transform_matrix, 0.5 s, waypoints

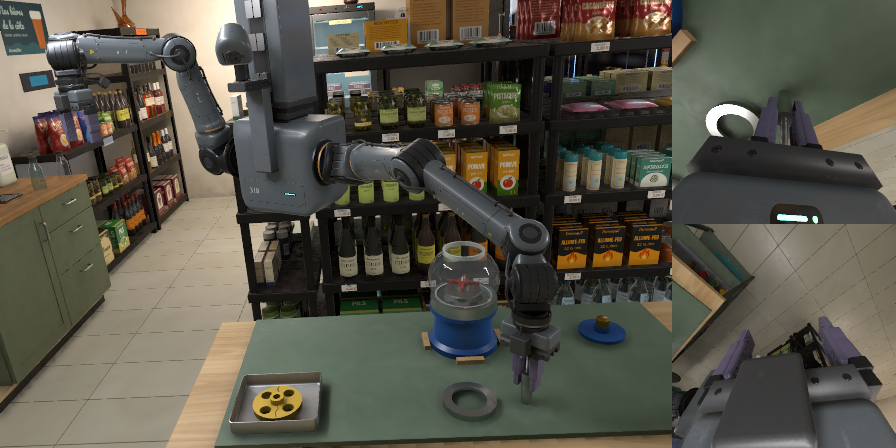R 428 -345 509, 0 0 -100, 0 -100 0, 94. L 363 799 64, 0 0 -100, 26 97 0, 21. Base. Camera 1256 967 716, -79 -51 -34, -52 85 -7
right matrix: 1.000 0.001 0.001 0.428 0.001 -1.000 0.000 -0.345 0.001 0.000 -1.000 0.509; gripper: 0.094
left matrix: -0.966 0.259 -0.003 0.363 0.259 0.966 -0.003 0.799 0.002 -0.004 -1.000 0.064; gripper: 0.021
base: 0.000 0.000 0.000

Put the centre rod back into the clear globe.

right matrix: 1.000 0.000 0.000 0.428 0.000 -1.000 -0.001 -0.345 0.000 0.001 -1.000 0.509
left matrix: -0.966 0.260 -0.003 0.360 0.260 0.966 -0.003 0.797 0.002 -0.004 -1.000 0.095; gripper: 0.010
